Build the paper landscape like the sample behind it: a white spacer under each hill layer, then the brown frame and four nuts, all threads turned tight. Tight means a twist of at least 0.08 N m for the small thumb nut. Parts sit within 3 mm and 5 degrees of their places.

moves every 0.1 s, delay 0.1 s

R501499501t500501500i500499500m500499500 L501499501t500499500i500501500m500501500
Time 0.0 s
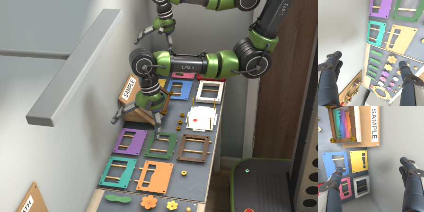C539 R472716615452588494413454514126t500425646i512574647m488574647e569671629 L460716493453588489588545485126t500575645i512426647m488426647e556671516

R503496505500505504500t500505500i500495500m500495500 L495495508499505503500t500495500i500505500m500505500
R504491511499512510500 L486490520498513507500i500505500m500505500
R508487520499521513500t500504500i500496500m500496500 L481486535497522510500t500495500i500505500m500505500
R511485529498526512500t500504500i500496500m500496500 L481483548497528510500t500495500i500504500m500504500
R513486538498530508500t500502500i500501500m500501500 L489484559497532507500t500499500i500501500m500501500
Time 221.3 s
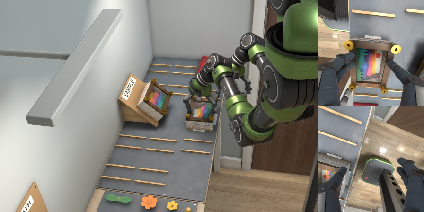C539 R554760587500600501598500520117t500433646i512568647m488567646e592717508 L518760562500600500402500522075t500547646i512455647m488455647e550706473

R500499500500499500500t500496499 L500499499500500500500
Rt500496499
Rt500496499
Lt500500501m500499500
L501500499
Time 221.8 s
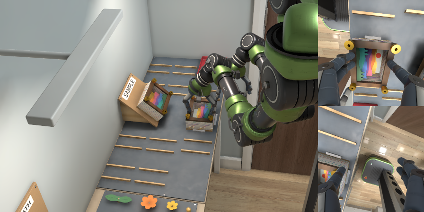C539 R554760587500600501598500521120t500431645i512568647m488567646e592717507 L517760562501600500402501522074t500547645i512455647m488456647e550706473

hold
R502498500499500500500
R504495501 L501502499i500500499
R505490502 L501503499
R504486502t500501500
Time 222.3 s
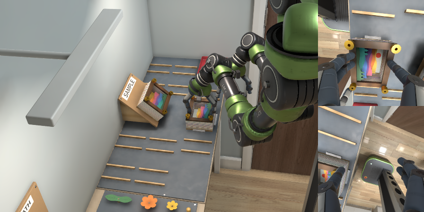C539 R554759587500600500598500521122t500429645i512568647m488567646e591717508 L518760562501600500402501522075t500547646i512455647m488455647e550706473

R500485501t500502501
R492490501
R481495501
R469499503500499500500t500501500 Lm500499500
R462500503
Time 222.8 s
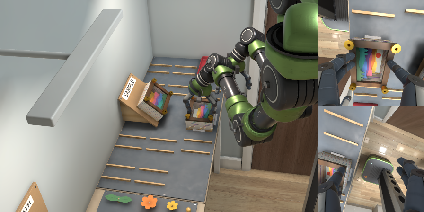C539 R552755589500600500598500521121t500430646i512568647m488567646e591718511 L518760562500600500402500522075t500547646i512455646m488455646e550706473

R461500503
R465501503 Lt500500499
R473505502
R482510501 Li500499501
R491513500
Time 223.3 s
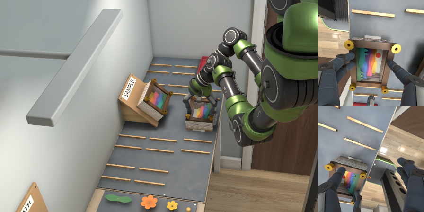C539 R537756591500600499598500522120t500431646i512568647m488567646e592719520 L518761562500600500402500522075t500547645i512455646m488455646e550706473

R496512496 Lm500499501
R495507486 Lt500500501
R491503480
R484500481
R480499490
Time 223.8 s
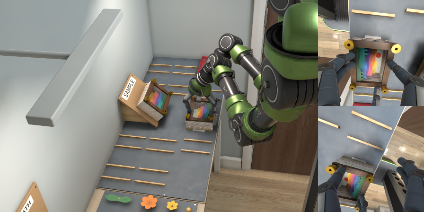C539 R532760588500600500598500522120t500431646i512568647m488567646e593719519 L517760562501600500402501522075t500547645i512455647m488454647e550706473

R479499502
R482499512
R490499520 Lm500499500
R501499523t500499500
R513500519
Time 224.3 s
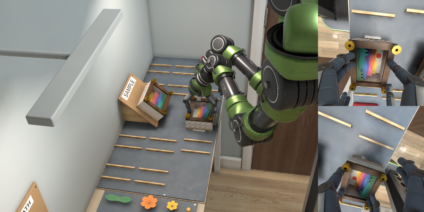C539 R524760589500600499597500523122t500429645i512568647m488567646e591720524 L518760562501600500402501522075t500547646i512455647m488454647e550705473

R521499510t500504501 Li500499500
R524499498500501500500t500506502
R520499487t500507502
R512500478t500506502 Lm500501500
R501500475t500504501
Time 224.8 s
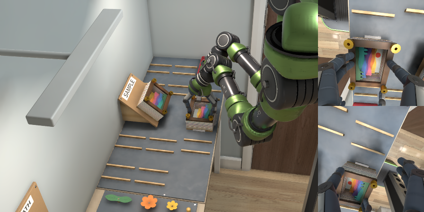C539 R531760593499600500598501520121t500430645i512568647m488567646e591719522 L518760562501600500402501522076t500546646i512454647m488453647e550706473

R489500480
R482499489t500499500
R480500501t500497499 Li500501500m500501500
R483500512t500496499
R490499521t500493498 Lt500499500
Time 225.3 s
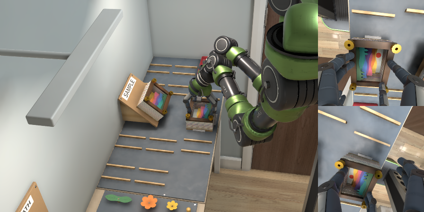C539 R527760585500600499598500522114t500437647i512568647m488567646e593719520 L518760562501600500402500522076t500547646i512454647m488454647e550706473

R500498525
R512499520t500499500
R521500510
R524500498t500504502
R521499487t500507502
